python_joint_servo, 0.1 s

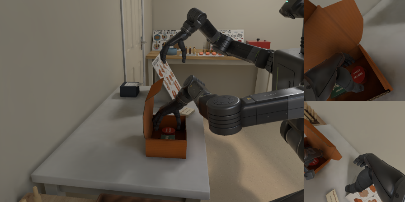R joints 107 51 -68 101 79 -91 39, 521 -228 1113, 0 0 -100, 99 17 0, 79, tips 15 0 125, 21 94 126, 4 94 125, -12 94 122, -27 91 108. L joints 86 12 -88 92 43 -84 82, 539 -38 853, 0 0 -100, -100 0 0, 79, tips 15 0 124, 21 -94 126, 4 -94 125, -13 -94 121, -28 -95 107. Torso joints 232. Base. Camera 492 924 1330, 11 -93 -35, -99 -12 -1
right.servo_j([1.869, 0.885, -1.179, 1.763, 1.382, -1.588, 0.677])
right.gripper.move(0.079)
right.move_thumb(0.015, 0.000, 0.125)
right.move_index(0.021, 0.094, 0.126)
right.move_middle(0.004, 0.094, 0.125)
right.move_ring(-0.012, 0.094, 0.122)
right.move_little(-0.027, 0.091, 0.108)
left.servo_j([1.493, 0.210, -1.536, 1.604, 0.756, -1.467, 1.424])
left.gripper.move(0.079)
left.move_thumb(0.015, 0.000, 0.124)
left.move_index(0.021, -0.094, 0.126)
left.move_middle(0.004, -0.094, 0.125)
left.move_ring(-0.013, -0.094, 0.121)
left.move_little(-0.028, -0.095, 0.107)
torso.move(0.232)
base.move(0.000, 0.000, 0.000)

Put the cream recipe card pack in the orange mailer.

right.move_index(0.021, 0.093, 0.126)
right.move_little(-0.028, 0.095, 0.107)
left.servo_j([1.565, 0.210, -1.500, 1.618, 0.832, -1.515, 1.401])
left.gripper.move(0.080)
left.move_thumb(0.015, 0.001, 0.125)
left.move_ring(-0.013, -0.094, 0.122)
left.move_little(-0.027, -0.096, 0.107)
